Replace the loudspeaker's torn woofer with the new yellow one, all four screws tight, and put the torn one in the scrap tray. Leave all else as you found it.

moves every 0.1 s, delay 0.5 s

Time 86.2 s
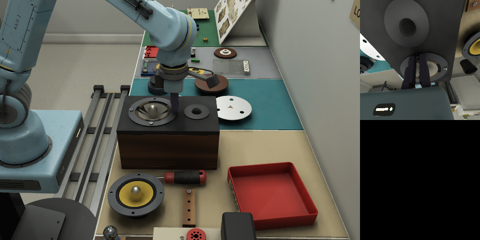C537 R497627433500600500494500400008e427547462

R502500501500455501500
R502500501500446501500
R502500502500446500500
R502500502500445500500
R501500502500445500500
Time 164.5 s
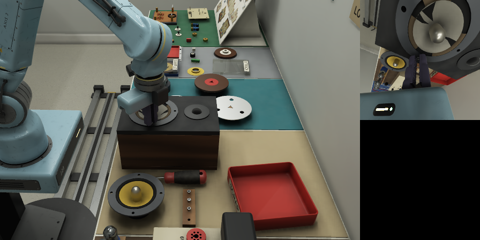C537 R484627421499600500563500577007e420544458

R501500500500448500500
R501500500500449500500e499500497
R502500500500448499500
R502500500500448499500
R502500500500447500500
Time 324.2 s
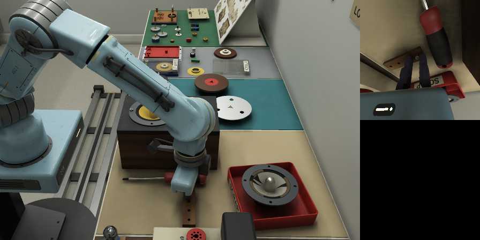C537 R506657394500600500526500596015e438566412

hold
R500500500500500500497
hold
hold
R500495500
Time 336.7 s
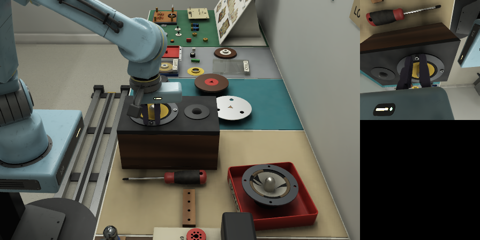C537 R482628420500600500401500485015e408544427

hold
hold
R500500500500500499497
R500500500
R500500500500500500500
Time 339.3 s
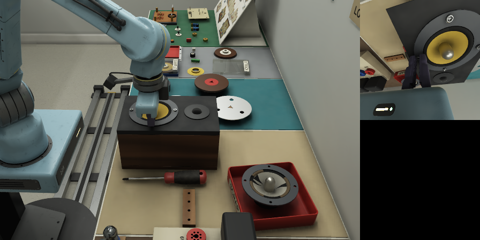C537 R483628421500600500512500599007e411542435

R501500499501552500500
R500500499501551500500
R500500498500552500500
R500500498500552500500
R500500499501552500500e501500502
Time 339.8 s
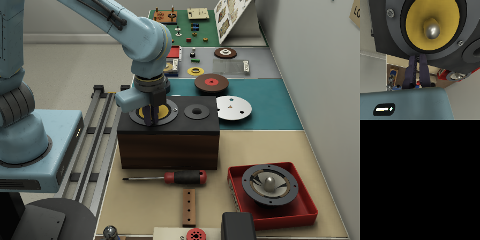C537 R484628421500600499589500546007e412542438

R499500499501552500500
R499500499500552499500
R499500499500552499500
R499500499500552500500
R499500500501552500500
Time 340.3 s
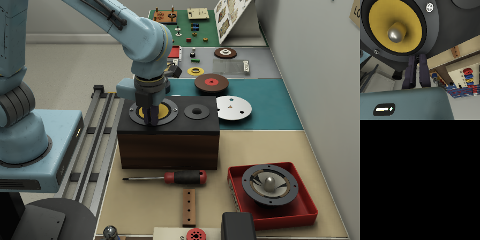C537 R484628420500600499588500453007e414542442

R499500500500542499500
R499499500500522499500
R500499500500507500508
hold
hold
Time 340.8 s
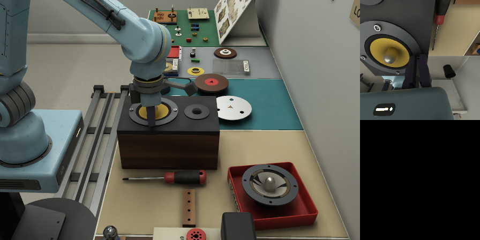C537 R483628419499600500512500401007e414542444

R500500500
hold
hold
R500500499500493500500
R501500498500484500500
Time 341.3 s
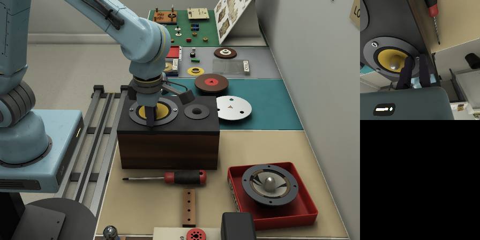C537 R483628419500600500482500402015e415542446

R502500498500469500500
R502501500500456500500
R502501501500449500500e498501491
R502500501500447500500
R502500501500447500500
R502500503499447500500
R502500503499447501500
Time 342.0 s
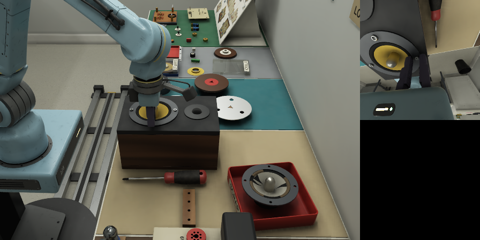C537 R484627419500600500507500400015e415542445

R501500503500446501500
R501500503500446500500
R500500503500447500500
R499500503500448500500
R498500502500448500500
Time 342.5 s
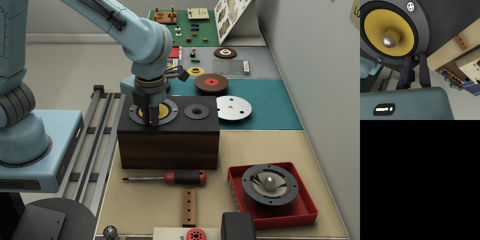C537 R485628419500600500586499449015e414542441

R498500502499448500500e495500492
R498500502499448500500
R497500501500448500500
R497500501500448500500
R498500500500448500500
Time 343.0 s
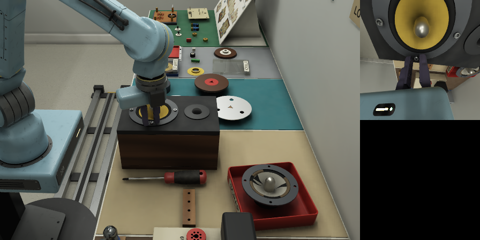C537 R485628421500600500590500545015e413542439

R498500500500448500500
R497500499500448500500
R497500499499448500500
R498500498499449499500e495501490
R498500498500448500500
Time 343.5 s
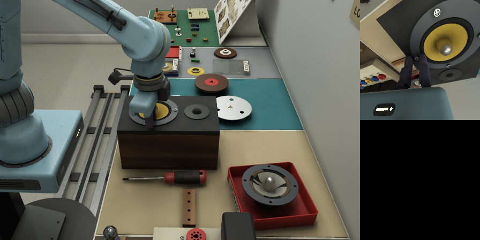C537 R483628422500600500514500599015e411542435

R498501497500448500500
R499500498500446500500
R499500497500447500500
R501500497500446500500
R501500497500446500500
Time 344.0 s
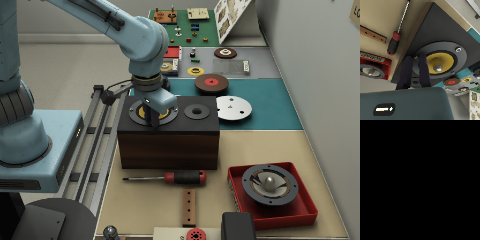C537 R482628422500600500426500567015e409543432

R502500498500449500500e498506483
R503500499500455500500
R502500500500470500500
R501500500500488500491
hold
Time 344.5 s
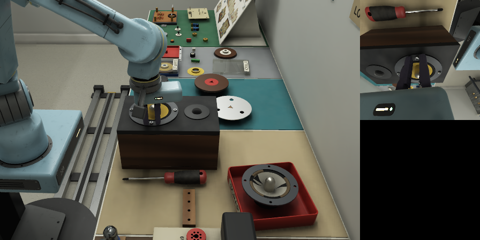C537 R482628420500600500403500475015e408544425

hold
hold
hold
R500500500500501500497
hold
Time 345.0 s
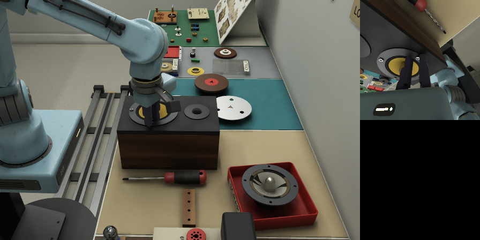C537 R483628419499600500439500421015e407547419

hold
R499500501500522500500
R499500501500545500500
R499500502500553500500
R499500502500555500500
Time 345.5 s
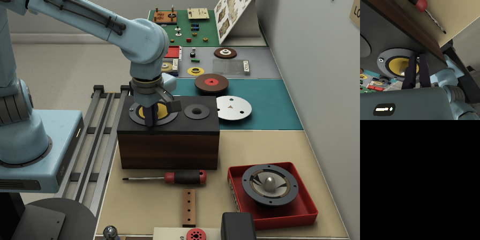C537 R483628419499600500438500421007e407547419

R500500502500554500500
R500500502500554500500e502497510
R500500502500554500500
R501500502500552500500
R501500502500552500500
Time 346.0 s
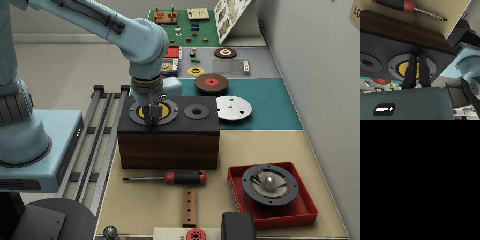C537 R482628420500600500407500463007e408545424

R501500502500552500500
R502500501500552500500
R502500501501552500500
R502500501501552500500
R502500500500552500500
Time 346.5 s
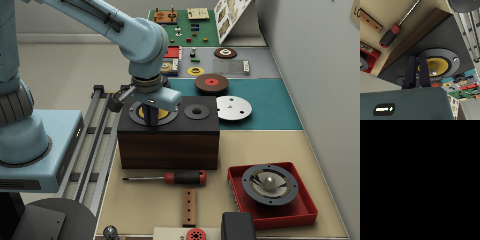C537 R482628421500600500419500558007e409543431

R502500500500552500500
R502500499501552500500e503500502
R502500499501552500500
R501500499500552500500
R501500499500551500500
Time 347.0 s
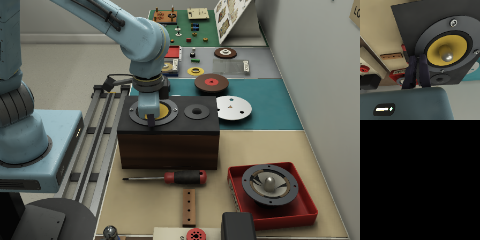C537 R483628421500600500502500600007e411542436

R501500498501552500500
R501500498501552500500
R500500498500553500500
R500500498500552500500
R499500498500551500500
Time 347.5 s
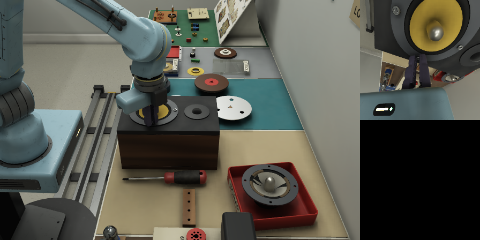C537 R484628421500600500584500555007e412542438

R499500498501552500500e500500502
R499500499501552499500
R499500499500552499500
R498500499500552500500
R498500499500553500500
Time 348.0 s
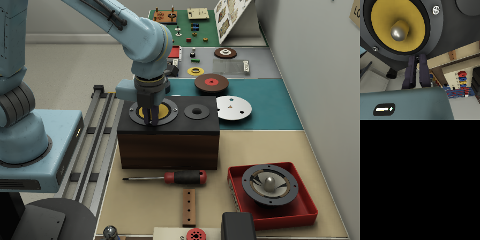C537 R484628420500600499593500462007e414542442

R499500500500543500500
R499499500500521500500
R500499500500506500507
hold
R500500500
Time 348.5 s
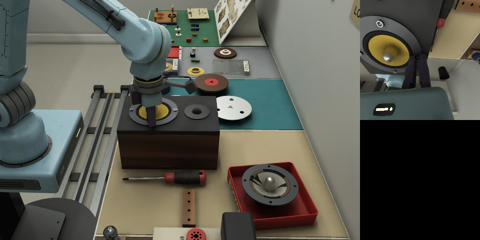C537 R483628419500600500521500402007e414542444

hold
hold
hold
R500500499500493500500
R500500498500484500500
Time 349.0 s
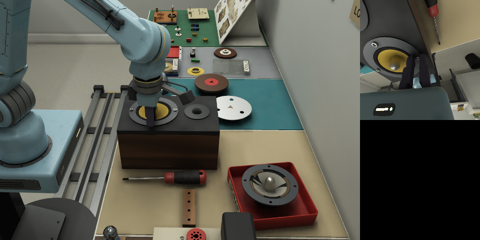C537 R483628419500600500482500402015e415542446

R502500498500469500500
R503500500500456500500
R503500501500449500500
R502500501500448500500e498501491
R502500501500448500500
R502500502499447500500
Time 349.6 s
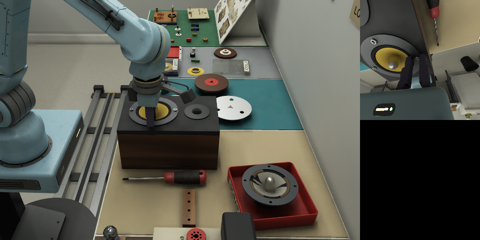C537 R483628419500600500493500400014e415542445

R502500503499446500500
R501500503500446501500
R500500503500445501500
R499500503500446500500
R499500503500448500500
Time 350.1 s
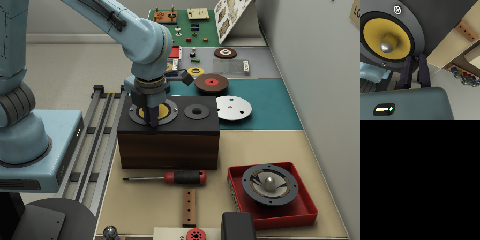C537 R484628419500600500574500433014e414542442

R499500502499448500500
R498501502499449500500e496500492
R497500502500448500500
R498500501500448500500
R498500502500449500500
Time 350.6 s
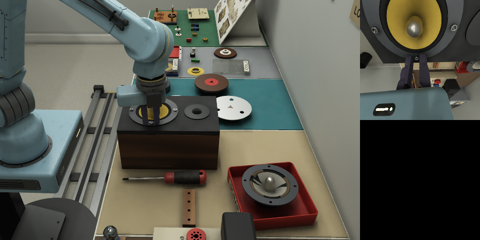C537 R485628421500600500596500527014e413542439

R497500501500449500500
R497500499500448500500
R497500499500448500500
R497500499500448500500
R498500498499448500500e495501490
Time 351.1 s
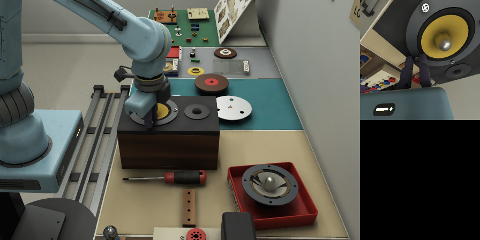C537 R484628422500600500532500595014e411542436

R498500498499448499500
R498500497500448500500
R499500497500447500500
R501500497500447500500
R500500497500446500500
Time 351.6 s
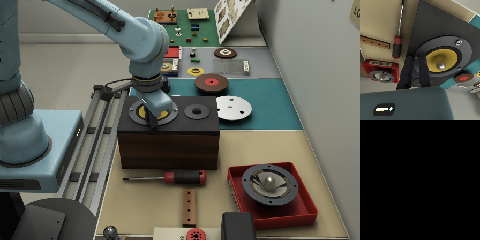C537 R482628422500600501440499580014e409543433

R501500497500446500500e497505483
R502500498500449500500
R503500499500454500500
R502500500500470500500
R501500500500489500492
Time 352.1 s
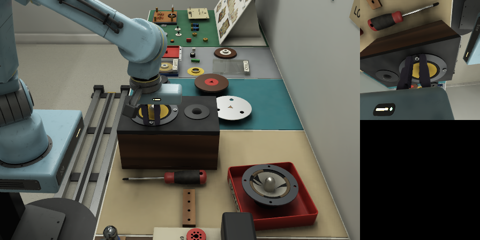C537 R482628420500600500400500495014e408544427

hold
hold
hold
hold
R500500500500500500497
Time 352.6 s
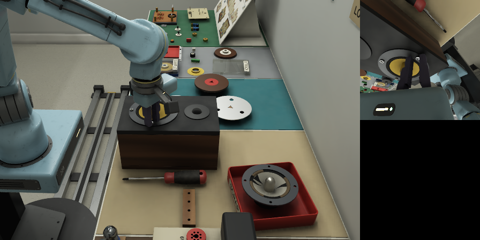C537 R483628419500600500437500422014e407546419

hold
hold
R499500501500523500500
R499500501500545500500
R499500502500553500500
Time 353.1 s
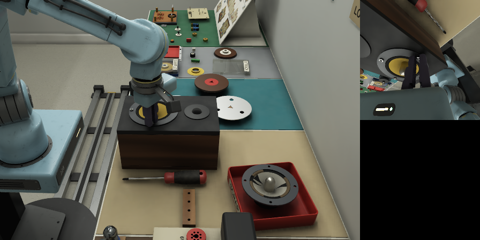C537 R483628419499600500438500421008e407546419

R499500502500555500500
R500500502500554500500
R500500502500554500500e502497510
R501500502500554500500
R501500502500553500500
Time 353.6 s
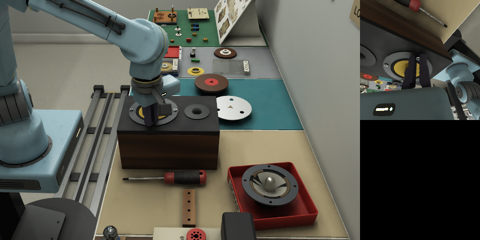C537 R482628420499600500417500445007e408545422

R501500502500553500500
R502500501500552500500
R502500501500552500500
R502500501500551500500
R502500500500551500500
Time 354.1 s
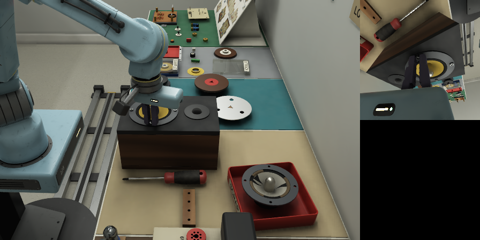C537 R482628421500600500409500541007e409543429

R502500500501552500500
R502500500501551500500e502500503
R502500499500552500500
R502500499500552500500
R501500499500552500500
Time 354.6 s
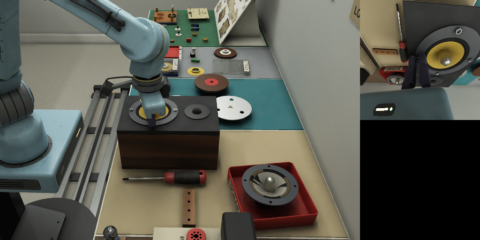C537 R483628421500600500483500599007e411542435

R501500498500551500500
R501500498500552500500
R501500498500552500500
R500500498501553500500
R500500498501552499500
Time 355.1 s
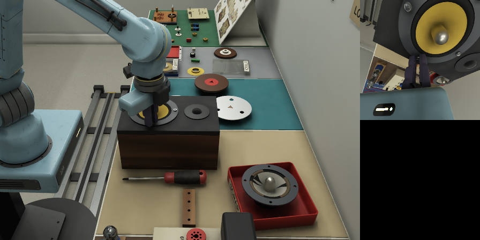C537 R484628421500600500572500569007e412542438

R499500498500551500500e500500502
R499500498500552500500
R499500499500552500500
R498500499500552500500
R498500499500552499500
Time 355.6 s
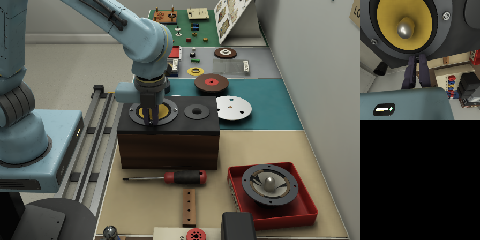C537 R484628420500600500598500480007e414542441

R498500500500552499500
R499500500500542500500
R499500500500521500500
R500500500500506500507
hold
